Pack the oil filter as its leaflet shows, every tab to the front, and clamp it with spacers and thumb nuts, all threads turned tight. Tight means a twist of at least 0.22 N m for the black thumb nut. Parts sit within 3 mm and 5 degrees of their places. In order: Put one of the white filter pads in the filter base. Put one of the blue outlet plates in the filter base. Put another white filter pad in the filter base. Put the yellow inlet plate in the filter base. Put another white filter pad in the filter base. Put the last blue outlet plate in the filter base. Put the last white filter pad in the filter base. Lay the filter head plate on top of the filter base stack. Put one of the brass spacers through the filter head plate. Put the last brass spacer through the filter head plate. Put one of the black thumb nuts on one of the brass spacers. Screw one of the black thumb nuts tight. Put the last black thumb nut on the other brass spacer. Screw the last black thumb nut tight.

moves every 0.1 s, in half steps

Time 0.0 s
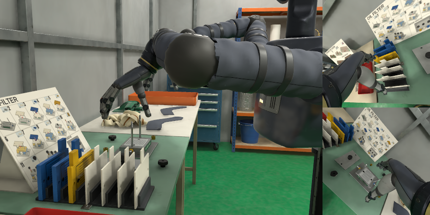C509 R502527559500600500401500488096t515488623i521606624m504606625r487607622l472604602e600464591 L480535465500600500599500512096t515512623i521394624m504394625r487393622l472396602e518497388

hold
B500500497
B501500491
B503500481
B505500471
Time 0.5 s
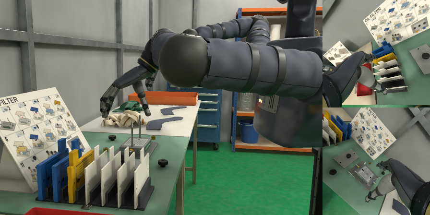C509 R505526562500600500400500492096t515488623i521606624m504606625r487607622l472604602e603464591 L479535470500600500600500508096t515512623i521394624m504394625r487393622l472396602e515497391

R500500503 L500500503 B506500462
B507500455
R501500502 B508500447
R503500500 L501500502 B509499440
B510499434
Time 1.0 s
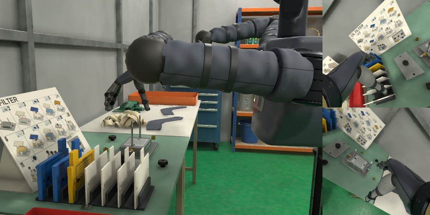C509 R522526581500600500401500512096t515488623i521606624m504606625r487607622l472604602e622464590 L478535496500600500599500488096t515512623i521394624m504394625r487393622l472396602e498497409

R501500502 B511499430
B511499426
B511499423
B512499421
L501498502 B512499421
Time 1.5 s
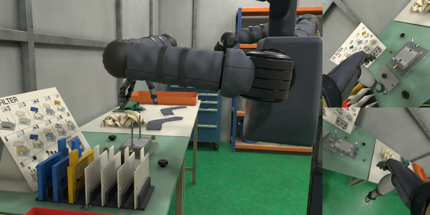C509 R552527601500600500409500541096t515488623i521606624m504606625r487607622l472604602e650464581 L485535532500600500591500459096t515512623i521394624m504394625r487393622l472396602e480497443

B512499421
B512499423
B512499425
B511499429
B510499434
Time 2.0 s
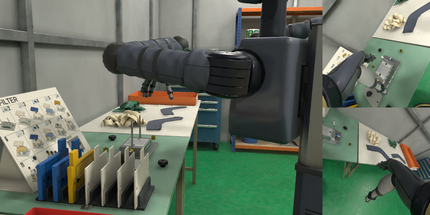C509 R586527612500600500424500565096t515488623i521606624m504606625r487607622l472604602e674464564 L502535565500600500576500435096t515512623i521394624m504394625r487393622l472396602e472497482

L500500497 B509499440
B508499447
B507499454
B506499462
L497500500 B504500471
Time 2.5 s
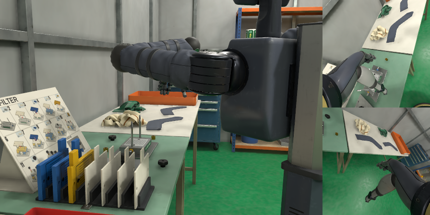C509 R609527613500600500437500578096t515488623i521606624m504606625r487607622l472604602e688464549 L518535583500600500563500422096t515512623i521394624m504394625r487393622l472396602e473497508

R497500500 B503500480
L497500497 B502500488
R496498498 L497500497
hold
hold
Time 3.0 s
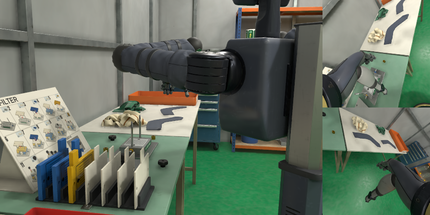C509 R612526613500600500439500579096t515488623i521606624m504606625r487607622l472604602e690464546 L520535585500600500561500421096t515512623i521394624m504394625r487393622l472396602e474497513

hold
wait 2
Lr500501500
Li501500500m501500500r500518501l500506503
Li502500500r501548490l503533506
Li502500500m502500500r502563461l507560489
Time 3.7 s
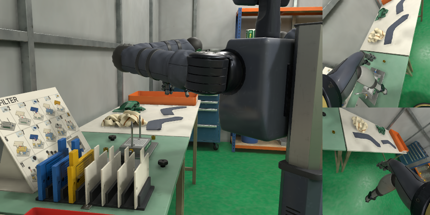C509 R612526613500600500439500579096t515488623i521606624m504606625r487607622l472604602e690464546 L520535585500600500561500421096t515512623i522395624m505394625r488415622l473406607e474497513

Lr502545449l507557460
Lr501519459l503530455
Li501500500r501503483l500505470
Lr501500496l500499489
Lr500499496l501500496
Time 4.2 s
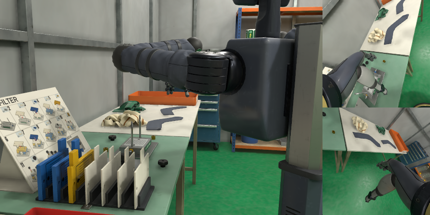C509 R612526613500600500439500579096t515488623i521606624m504606625r487607622l472604602e690464546 L520535585500600500561500421096t515512623i524395624m506394625r490461570l478461562e474497513

Re512524508 Lr500499496l501500497
Re523550517 Lr500500498
Re524562522 Lr500500499
Re520562523 Lr500500499
Re517560523
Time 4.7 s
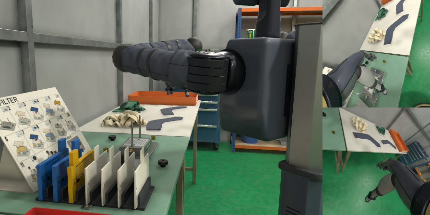C509 R612527613500600500439500579096t515488623i521606624m504606625r487607622l472604602e695477550 L520535585500600500561500421096t515512623i524395624m506394625r490460567l479461559e474497513

Re511556522
Re508554522
Re507554520
Re503546519
Re500542518
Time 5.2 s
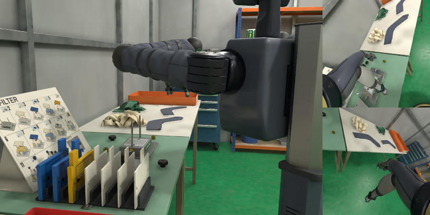C509 R612526613500600500439500579096t515488623i521606624m504606625r487607622l472604602e697491556 L520535585500600500561500421096t515512623i524395624m506394625r490460566l479461559e474497513

Re499538517
Re497534515
Re496530514
Re498530513
Re496530514
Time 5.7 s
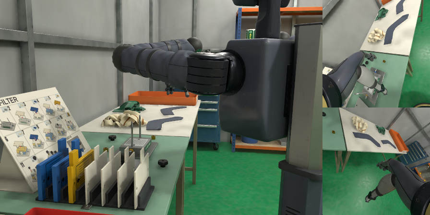C509 R612527613500600500439500579096t515488623i521606624m504606625r487607622l472604602e696500560 L520535585500600500561500421096t515512623i524395624m506394625r490460566l479461559e474497513

Re495522512 Lt500498501i500503501m500502500
R480502496499496498500 L493502495501508502500t500490501i500513501m500510500
R452506494497492500500 L484502487504518507500t500489501i500515501m500512500
R421510491496486498500 L472504477506532510500t500487501i500512500m500512500
R395510488493482498500 L463504466509544513500t500488500i500510500m500512500
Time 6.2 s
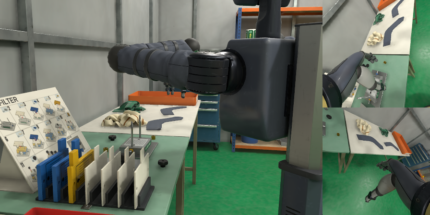C509 R602528612500600498434502576096t515488623i521606624m504606625r487607622l472604602e691503570 L517535582495600503549505413078t515501624i524409626m506406625r490460566l479461559e469498508

R379512485493482498500 L456506458509550516500t500488500i500511500m500512500
R374512485496484498500e403504602 L454506453510552518500t500488500i500511500m500512500e443508404
R375512483496486498500e394498588 L457506447512552516500t500488500i500511500m500512500
R377510482494486500500e389500577 L459504443512552516500t500489500i500512500m500512500
R377512482494486500500 L459506437510552518500t500491500i500513500m500512500
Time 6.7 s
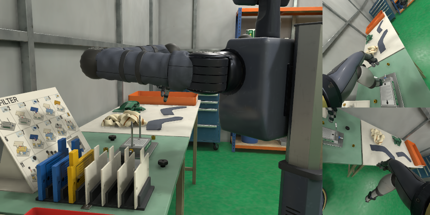C509 R568531608503600492424508564096t515488623i521606624m504606625r487607622l472604602e663504596 L505536570484597519500519402042t515483625i524426626m506424625r490460566l479461559e454501481

R376512485496486498500 L457506434510552518500t500491500i500506500m500512500
R376512485497488500500 L458504430509554516500t500490500i500506500m500505500
R377510482497488500500 L459506425509554516500t500496500m500505500
R382510483497490500500 L463506421509550516500t500496500
R389510484497490500500e393498510 L465504419509548516500t500495499i499504499m500504499
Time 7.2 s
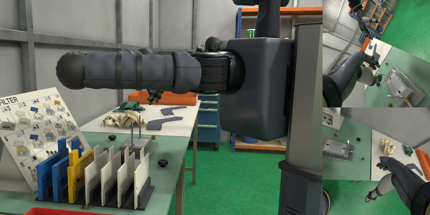C509 R534534603506599489417512555096t515488623i521606624m504606625r487607622l472604602e629506606 L493538550481591536450523417021t515472625i524436626m506436626r490460566l479461559e451505444

R395508488497492503500e402496502 L468504420507546515500t500498500i500501500m500501500
R399508489497492503500e407498496 L471506417508544512500t500499500
R400508488498492501500 L474506414508544512500
R395506488497492500500 L475506403507544515500
R388508486497490500500 L477508390507546515500
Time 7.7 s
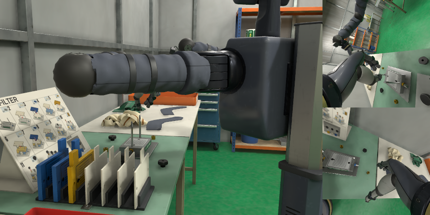C509 R505537599508599485413514547096t515488623i521606624m504606625r487607622l472604602e601505604 L486539527486585551418519447018t515470625i524437626m506437625r490460566l479461559e462505413

R383508484498490501500 L482506384506546513500e565500407
R383508484498490501500e392484451 L488506381506544513500e569504417
R396506486498490501500e403482446 L495508380505540512500
R416502491498492501500e419488446 L501508378503536510500
R441502493e441494456 L508510380503534510500
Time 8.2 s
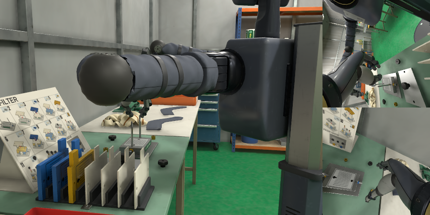C509 R476539594511598483409517538096t515488623i521606624m504606625r487607622l472604602e572503590 L483541494497579561402510482018t515470625i524437626m506437625r490460566l479461559e483505390

R463500497500498503500e464494470 L513512380502532509500
R483500502500498503500 L519514384502530506500
L521518390502528506500
L523520407501522507500
L521520426500518506500
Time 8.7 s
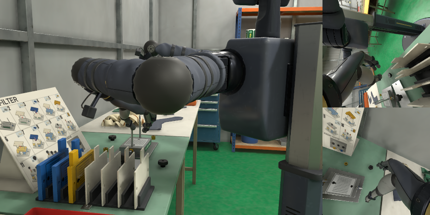C509 R471539594510598483408516536096t515488623i521606624m504606625r487607622l472604602e567502585 L488545465505576565400501507018t515470625i524437626m506437625r490460566l479461559e508506377

L517522449498514501500e538506489
R498500501 L510520468497508500500e520508496
L503512485497504500500
hold
hold
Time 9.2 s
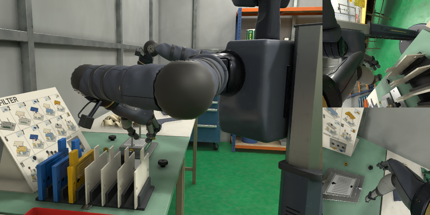C509 R471539594510598483408516537096t515488623i521606624m504606625r487607622l472604602e567502585 L491549457509576564401500514018t515470625i524437626m506437625r490460566l479461559e514508375

hold
hold
L500516503
L500534503
L498544504500502500500
L500544506
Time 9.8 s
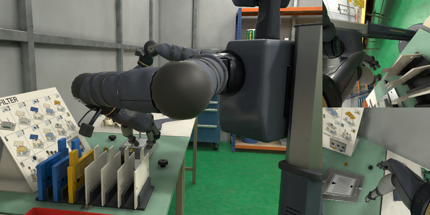C509 R471539594510598483408516537096t515488623i521606624m504606625r487607622l472604602e567502585 L491555458510576564401500515018t515470625i524437626m506437625r490460566l479461559e512508376

L500538506498502501500
L500528503
L500514500
hold
hold
Lt500495500i500505500m500504500
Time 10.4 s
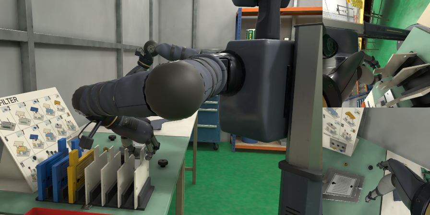C509 R471539594510598483408516537096t515488623i521606624m504606625r487607622l472604602e567502585 L490561458510577563401500515018t515470625i524437626m506437625r490460566l479461559e510508376

Li500506500m500505500
Lt500495500i500507500m500505500
Lt500495500i500507500m500506500
Lt500495500i500507500m500505500
Lt500495500m500506500
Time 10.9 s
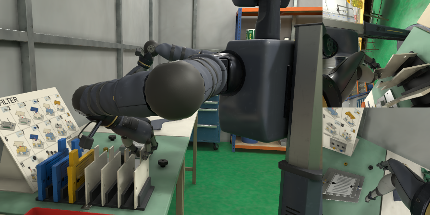C509 R471539594510598483408516537096t515488623i521606624m504606625r487607622l472604602e567502585 L491561458510577563401500515003t515463625i524446626m506445626r490460566l479461559e510508376

Lt500498499m500501499
Lt501483493i497510496m500507496r500500498l500500499
Lt504469484i495516492m499513492r500500497l500500497
Lt506460477i494521489m498517490
Lr500500497
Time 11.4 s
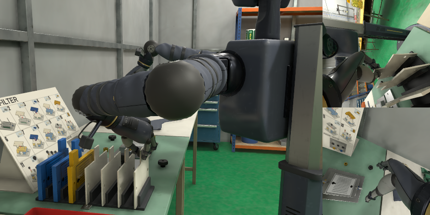C509 R471539594510598483408516537096t515488623i521606624m504606625r487607622l472604602e567502585 L491561458510577563401500515000t515460624i523448626m507447624r490460563l479461557e510508376

Li494522489m498517490l502501497
hold
hold
hold
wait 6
L498488501
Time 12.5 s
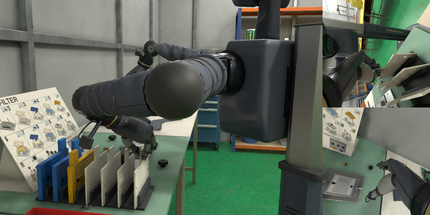C509 R471539594510598483408516537096t515488623i521606624m504606625r487607622l472604602e567502585 L491561458510577563401500515000t515460624i525448626m506447624r490460562l480461554e510508376

L498476501
L500470500
L501468502
L501464502
L500458506
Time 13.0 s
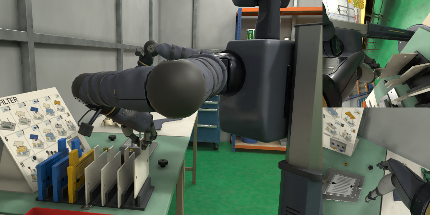C509 R471539594510598483408516537096t515488623i521606624m504606625r487607622l472604602e567502585 L491553459510577563401500515000t515460624i525448626m506447625r490460562l480461554e511507376

L499440520
L500422537501500502500
L500424558
L500432577501500504500
L500444589502500509500
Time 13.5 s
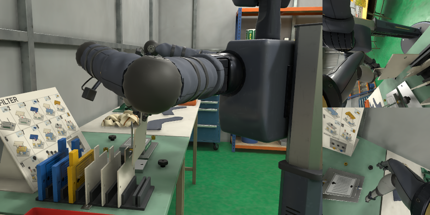C509 R471539594510598483408516537096t515488623i521606624m504606625r487607622l472604602e567502585 L490534471508577563401497515000t515460624i525448626m506447625r490460562l480461554e499506380

L503456595503500510500
L504466600505500512500
L505472601505500515500
L506480603504500517500
L506486605505500522500
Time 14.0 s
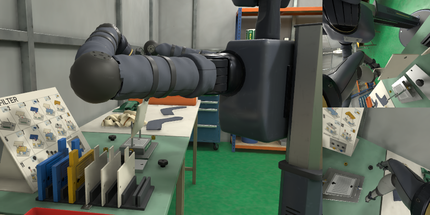C509 R471539594510598483408516537096t515488623i521606624m504606625r487607622l472604602e567502585 L491525498498576565402485516000t515460624i525448626m506447625r490460562l480461554e472505399

L507490607507500526500e421490607
L509494606508500530500e433484613
L511502602507500533500
L511506596507498536500
L510510589507498536500
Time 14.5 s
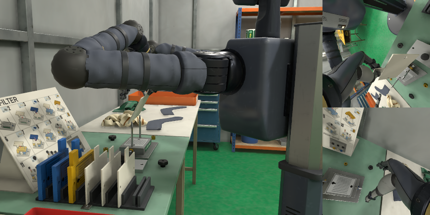C509 R471539594510598483408516537096t515488623i521606624m504606625r487607622l472604602e567502585 L492524526477570568411457514000t515460624i525448626m506447625r490460562l480461554e454502431

L510512579507500536500
L509516569508500538500
L508518562507500539500
L507520557506500537500e499482585
L506524553506500537500e502486580
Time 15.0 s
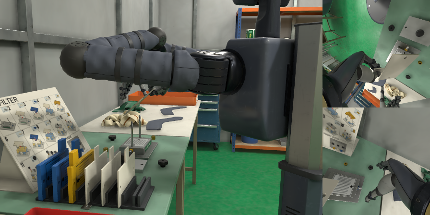C509 R471539594510598483408516537096t515488623i521606624m504606625r487607622l472604602e567502585 L494528545456554572430429511000t515460624i525448626m506447625r490460562l480461554e450498458

L505526546506500537500e507490576
L505528540506500537500
L506530537507500539500
L505532533506502537500
L504536529506502537500
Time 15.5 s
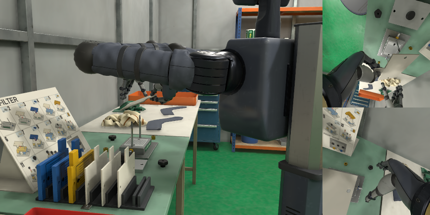C509 R471539594510598483408516537096t515488623i521606624m504606625r487607622l472604602e567502585 L495535557441532574459409507000t515460624i525448626m506447625r490460562l480461554e453497478

L504542526507500536500
L504548523507500536500
L503552519506500534500
L503558513505500530500
L502560509504500523500
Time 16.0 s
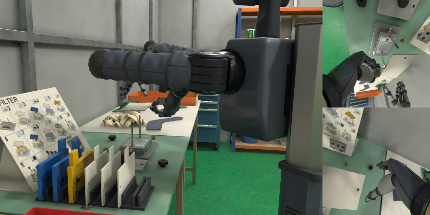C509 R471539594510598483408516537096t515488623i521606624m504606625r487607622l472604602e567502585 L495548563434507575490401501000t515460624i525448626m506447625r490460562l480461554e459503494

L500548503502500514500
L500532500501500507500
L502516499
L502506499
hold
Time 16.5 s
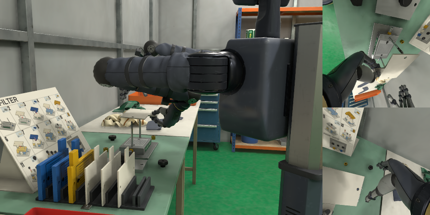C509 R471539594510598483408516537096t515488623i521606624m504606625r487607622l472604602e567502585 L495555563434502575497400500000t515460624i525448626m506447625r490460562l480461554e461508498

hold
hold
L498502501497502497500
L496506501495502494500
L494508500495502494500
L496508501495502494500
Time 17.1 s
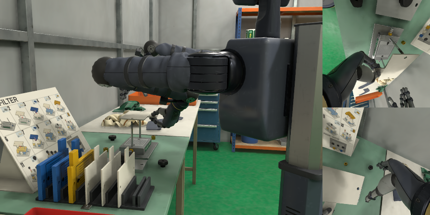C509 R471539594510598483408516537096t515488623i521606624m504606625r487607622l472604602e567502585 L494557563435506576494400503000t515460624i525448626m506447625r490460562l480461554e460508496

L497510500
L500512500
L502508499
L503504500
L501502502
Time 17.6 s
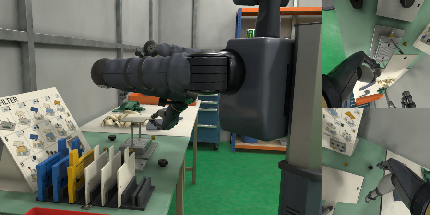C509 R471539594510598483408516537096t515488623i521606624m504606625r487607622l472604602e567502585 L494559563436508576492400504000t515460624i525448626m506447625r490460562l480461554e460509495

L498502501
L499502498
L499504496
L500508497
L500514500
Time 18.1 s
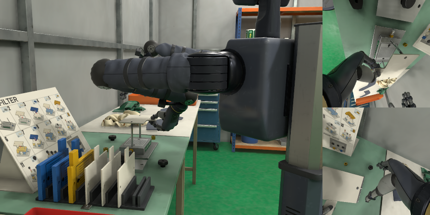C509 R471539594510598483408516537096t515488623i521606624m504606625r487607622l472604602e567502585 L494560563436509576492400504000t515460624i525448626m506447625r490460562l480461554e460510495

L501510502
hold
hold
hold
L500520500
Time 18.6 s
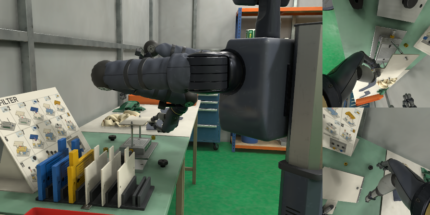C509 R471539594510598483408516537096t515488623i521606624m504606625r487607622l472604602e567502585 L494562563436508576492400504000t515460624i525448626m506447625r490460562l480461554e460511495

L500544500
L500556500e505526506
L500558500499498498500
L502554499499498496500
L502544499500500494500
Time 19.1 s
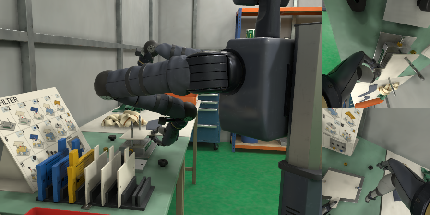C509 R471539594510598483408516537096t515488623i521606624m504606625r487607622l472604602e567502585 L494577563435510575490401505000t515460624i525448626m506447625r490460562l480461554e462518496

L499534498501500492500
L499528498498500491500
L500514500498500494500
L500504500
hold
hold
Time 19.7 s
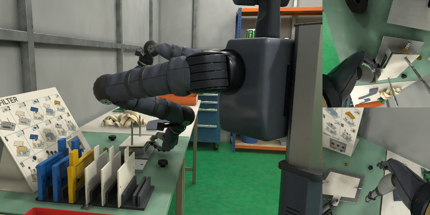C509 R471539594510598483408516537096t515488623i521606624m504606625r487607622l472604602e567502585 L494582563436514575485401505000t515460624i525448626m506447625r490460562l480461554e461521495

Lt503480491i496511495m499509495l500501500
Lt501500500i500501500m500501500l500500499
Lt500501500i500499500m500499500l500499500
Lt500502500i501497500m500497500l500499500
Lt500503499i500496499m500496499
Lt500506500i500488501m500493500r500500501l500500501
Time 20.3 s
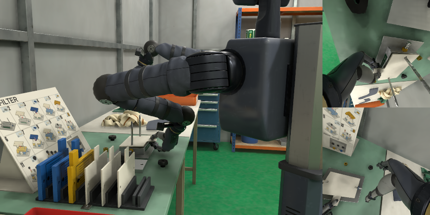C509 R471539594510598483408516537096t515488623i521606624m504606625r487607622l472604602e567502585 L494582563436514575485401505004t515463624i525445626m506444625r490460562l479461554e461521495

Li499493499m500495500r500500502l500500502
Lt500502501i499496500
Li499501499r500500502l500500502
Lr500500502
Lr500500502l500500502
Lr500500502
Ll501500502
hold
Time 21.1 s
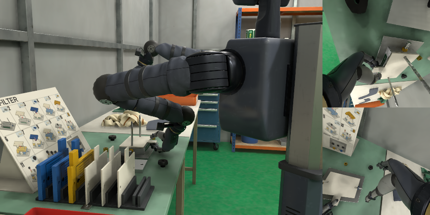C509 R471539594510598483408516537096t515488623i521606624m504606625r487607622l472604602e567502585 L494582563436514575485401505013t515467624i524438625m506439625r490460566l479461559e461521495

Ll500500501
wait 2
L523498496
L544494493500502497500
L546476489498500489500
L531456487493496477500
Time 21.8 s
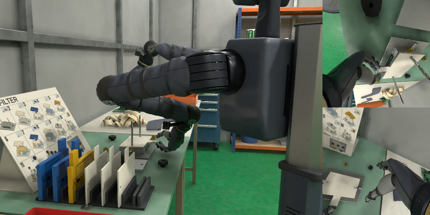C509 R471539594510598483408516537096t515488623i521606624m504606625r487607622l472604602e567502585 L501580562436517575481402506013t515467624i524438625m506439625r490460566l478461559e463522498

L500444479489494462500
L474438470484492451500
R499500498 L453438461483492446500
L443438452483492446500
L431440438483490446500
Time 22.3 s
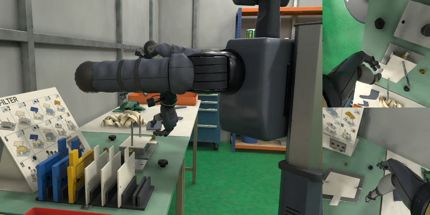C509 R471539594510598483408516537096t515488623i521606624m504606625r487607622l472604602e567502585 L494565552447553566441421517013t515467624i524438625m506439625r490460566l478461559e452509473

L423442429484490448500
L419446422488492452500
L417452419489494457500
L417460416489494462500
L419466412488494465500
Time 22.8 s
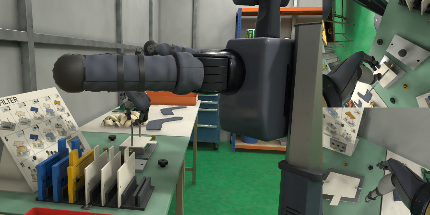C509 R471539594510598483408516537096t515488623i521606624m504606625r487607622l472604602e567502585 L474552530472579555412456519013t515467624i524438625m506439625r490460566l478461559e452505435

L422470409490494469500
L422474406489496472500
L422480403491496474500
L424486402490496477500
L425492401492496478500
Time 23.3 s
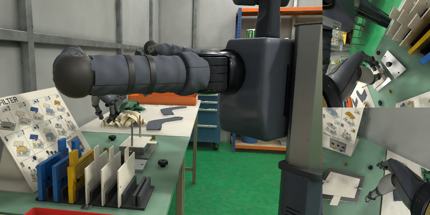C509 R471539594510598483408516537096t515488623i521606624m504606625r487607622l472604602e567502585 L454546504492588548403482518013t515467624i524438625m506439625r490460566l478461559e460506416

L430498400492496478500
L435508406492496481500
L445518418493496485500
L465526443494498490500
L480528467495498494500
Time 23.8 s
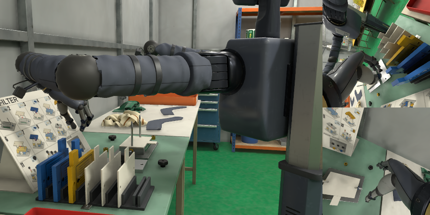C509 R471539594510598483408516537096t515488623i521606624m504606625r487607622l472604602e567502585 L439548481506590543401499516013t515467624i524438625m506439625r490460566l478461559e463506410

L491518487
hold
hold
hold
L500516500t500506500i500495500m500495500
